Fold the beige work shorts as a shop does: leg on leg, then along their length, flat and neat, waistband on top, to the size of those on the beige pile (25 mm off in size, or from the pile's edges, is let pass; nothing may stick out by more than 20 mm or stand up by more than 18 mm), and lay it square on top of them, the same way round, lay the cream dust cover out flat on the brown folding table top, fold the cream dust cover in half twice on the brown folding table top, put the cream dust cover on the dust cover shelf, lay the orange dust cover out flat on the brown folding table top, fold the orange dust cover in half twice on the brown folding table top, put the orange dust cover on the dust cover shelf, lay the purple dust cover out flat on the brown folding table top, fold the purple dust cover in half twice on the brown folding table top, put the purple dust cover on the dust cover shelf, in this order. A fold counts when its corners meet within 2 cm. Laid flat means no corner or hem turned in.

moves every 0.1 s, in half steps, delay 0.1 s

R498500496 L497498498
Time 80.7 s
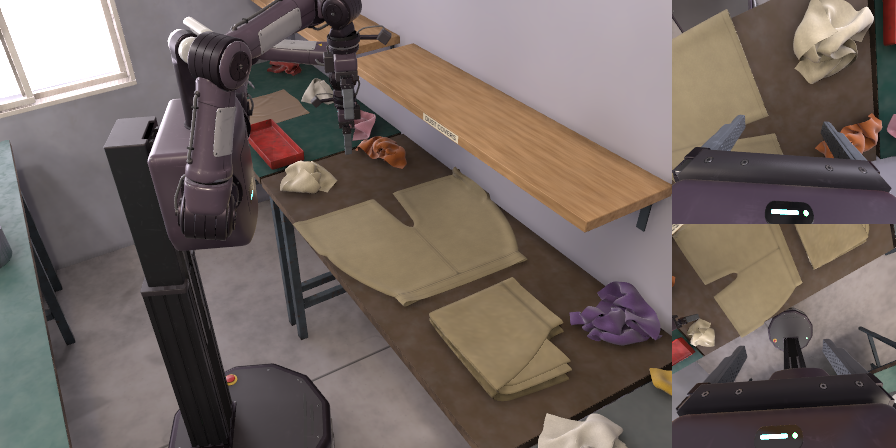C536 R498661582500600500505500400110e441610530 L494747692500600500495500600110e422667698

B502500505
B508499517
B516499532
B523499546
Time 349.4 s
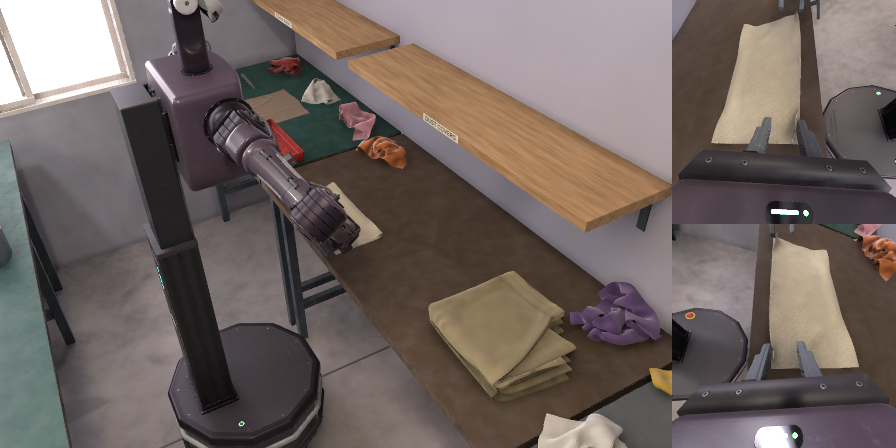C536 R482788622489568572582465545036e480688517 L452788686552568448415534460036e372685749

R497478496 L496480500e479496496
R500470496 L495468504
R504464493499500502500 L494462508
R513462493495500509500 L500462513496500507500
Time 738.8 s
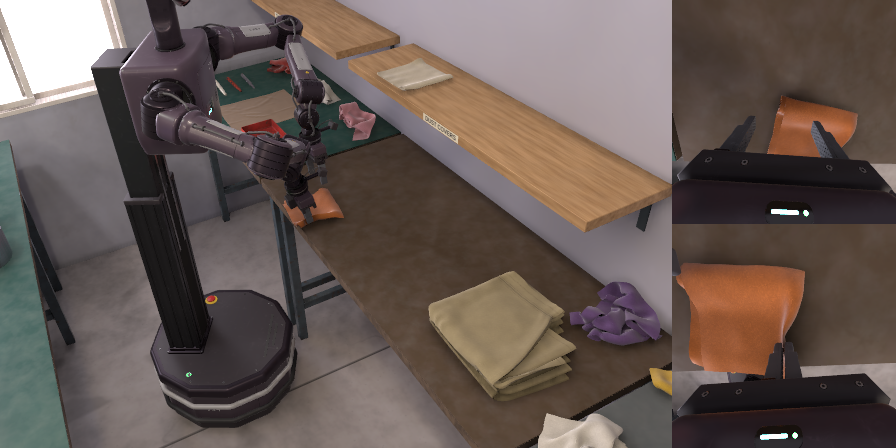C536 R462792655516598514546506412003e450689579 L466778695508599493547490413080e447682768

L452500510496494498494
L450502506496492498500
L450502502498492500496
L450504498498492500500e494502506
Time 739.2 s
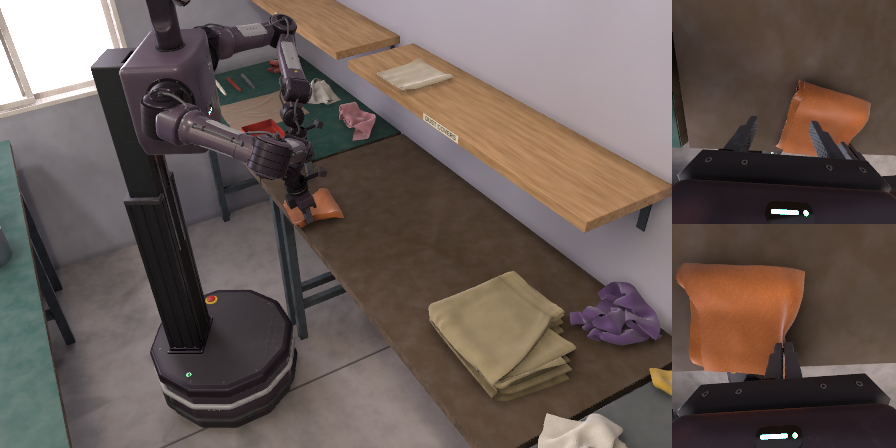C536 R462792655516598514546505412003e450689579 L456779697510599491552487416070e442683773

L452504496498492498500
L464504496500494498500
L478504497500496500500
L488502499
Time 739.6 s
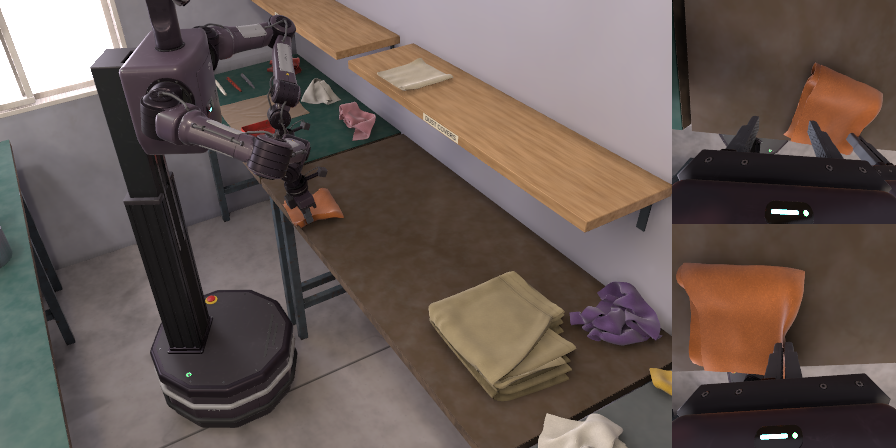C536 R462792655516598514546505412003e450689579 L448780697511599490556486418070e442685773

L496500498
hold
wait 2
R498500498
R500498494
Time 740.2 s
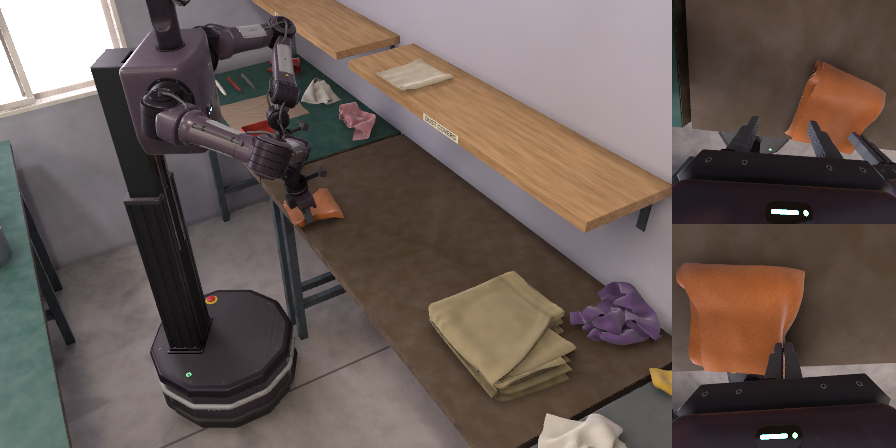C536 R462792655516598514546505412003e449689579 L448780697511599490556486418070e442685773

R500498490
R499498488e500492496
R499500488
R500498490
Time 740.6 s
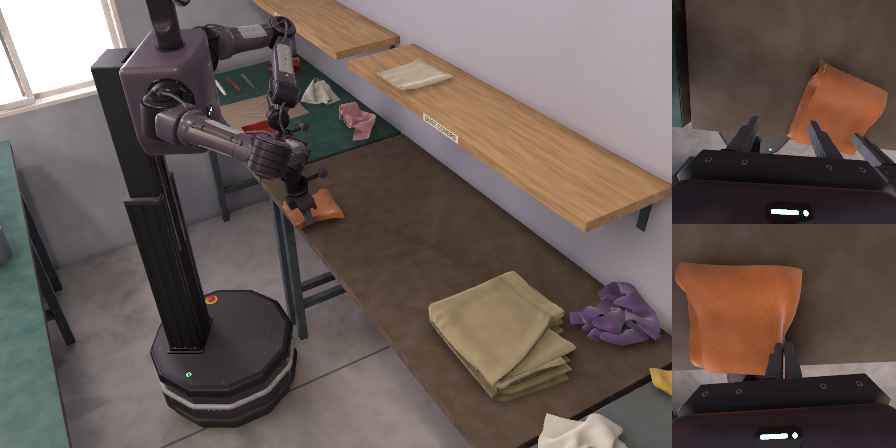C536 R462792653516598515546506412003e449687577 L448780697511599490556486418070e442685773

R499498488
R499498488
R501498488
R501498488
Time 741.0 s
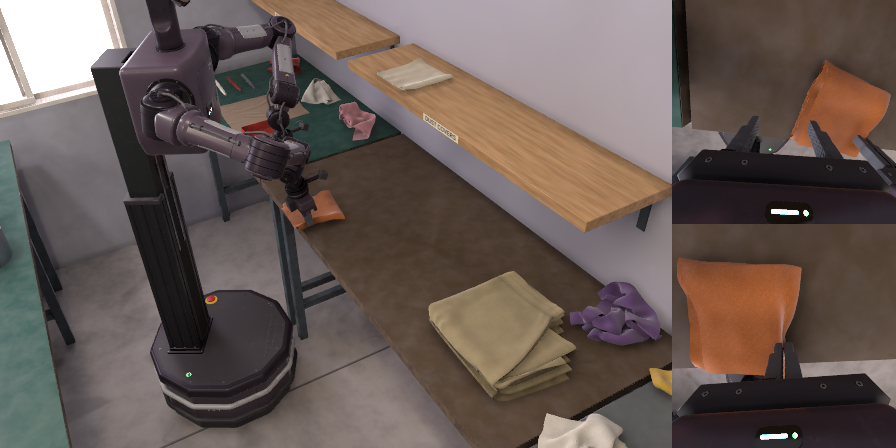C536 R463792650516598514546506412003e448687575 L448780697511599490556486418070e442685773

hold
R500500496
hold
R498498498
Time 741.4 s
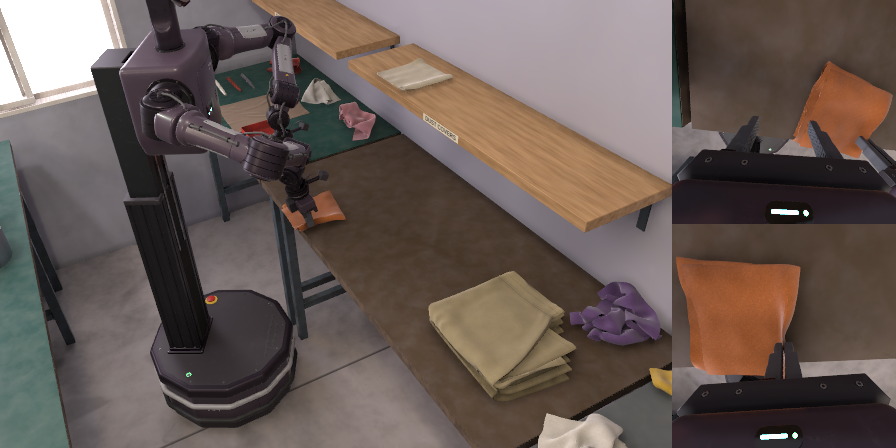C536 R463792649516598514546506412003e448687574 L448780697511599490556486418070e442685773

R498498498
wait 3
R500500496
R500498494
R502498490
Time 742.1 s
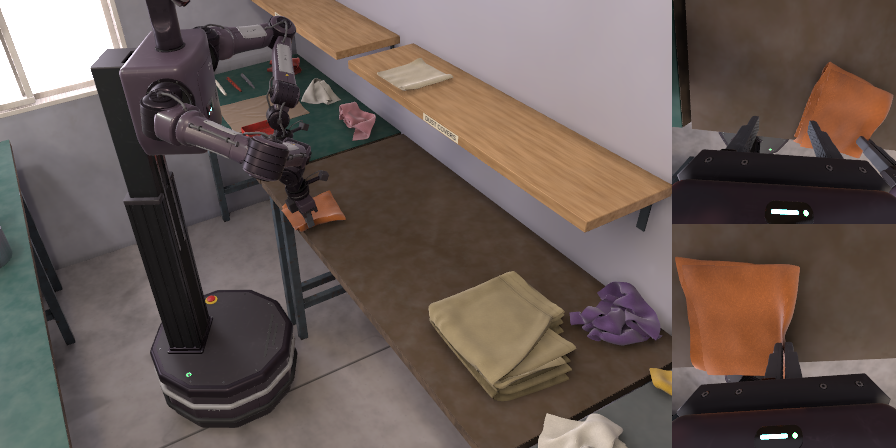C536 R463792649516598514546506412003e448686574 L448780697511599490556486418070e442685773

R503498488
R503498486
R503498486
R503498488
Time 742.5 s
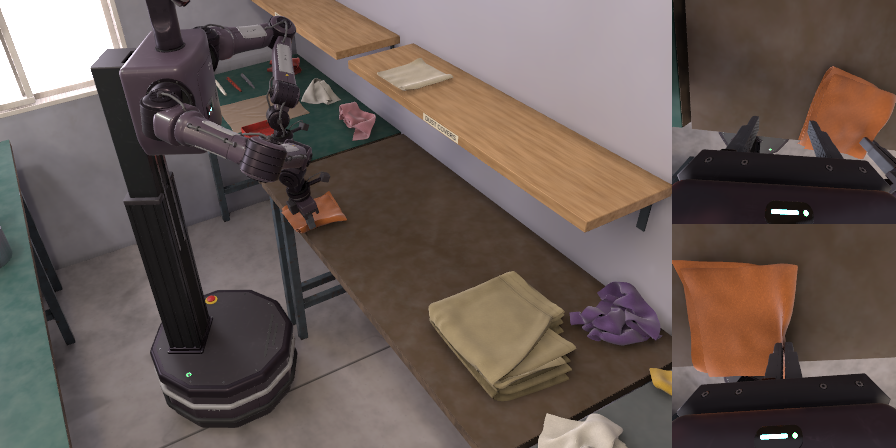C536 R464791646516598514546506412003e446686571 L448780697511599490556486418070e442685773

R503498488
R503498486
R503498486
R503498486
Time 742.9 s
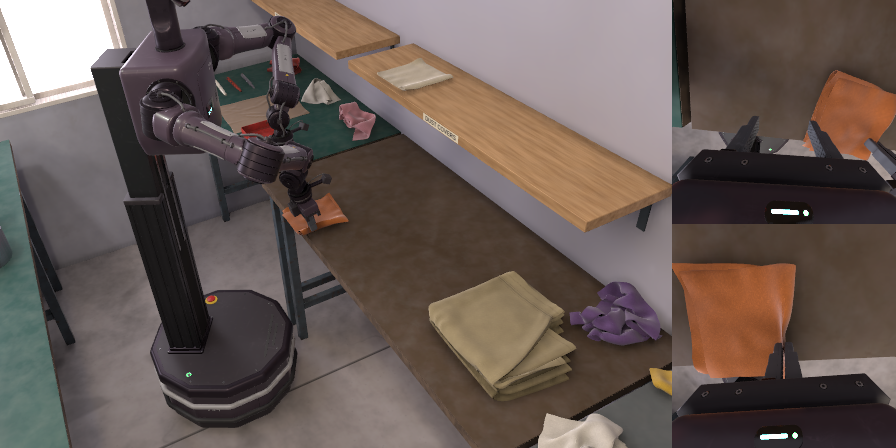C536 R465791643516598514546506412003e445685569 L448780697511599490556486418070e442685773

R503498488
R504498490
R502498494
hold
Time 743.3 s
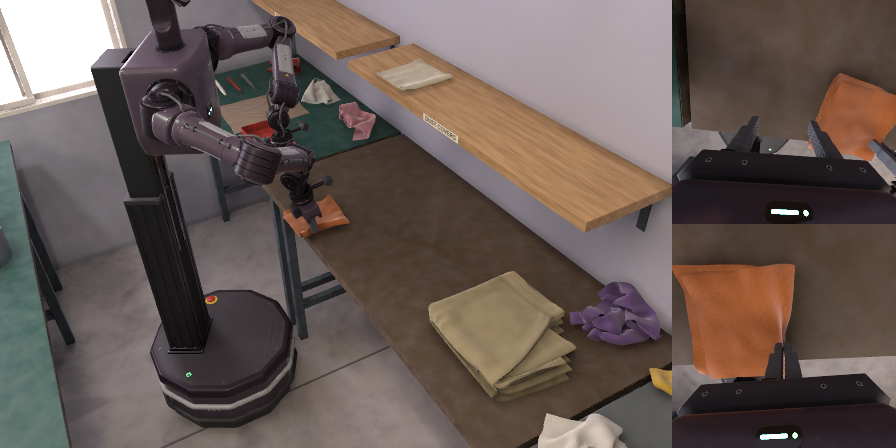C536 R466791641516598514546506412003e444685567 L448780697511599490556486418070e442685773

hold
R500498496
R502498494e502492502
R504500490
R503500488
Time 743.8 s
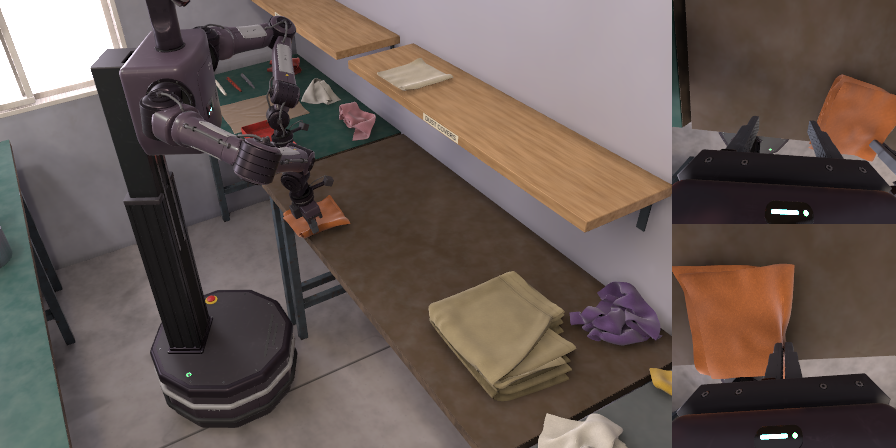C536 R467791640516598515546506412003e444683567 L448780697511599490556486418070e442685773

R501500488
R503498488
R503498486
R503500486
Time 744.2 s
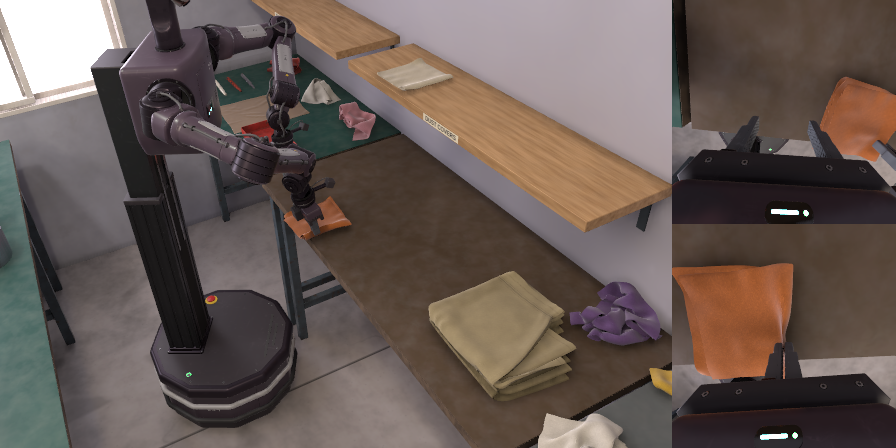C536 R468791637516598515546506412003e443683565 L448780697511599490556486418070e442685773

R503502488
R506504490
R504504492
hold
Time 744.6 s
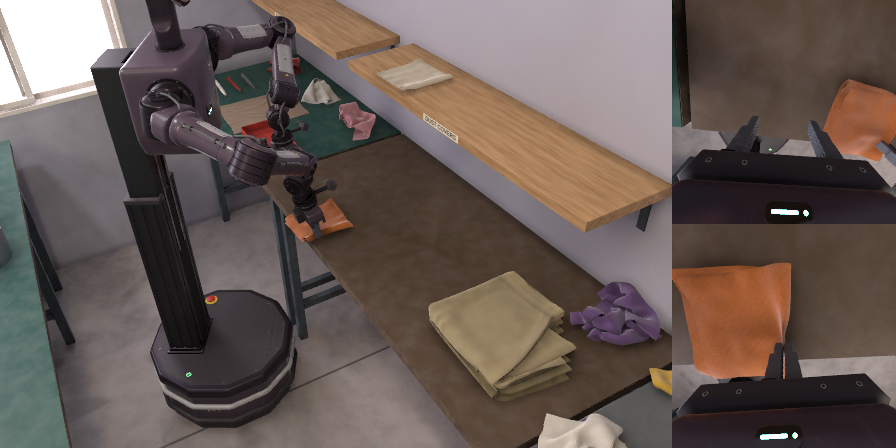C536 R469792635516598515546506412003e442683564 L448780697511599490556486418070e442685773

R498502498
hold
hold
hold
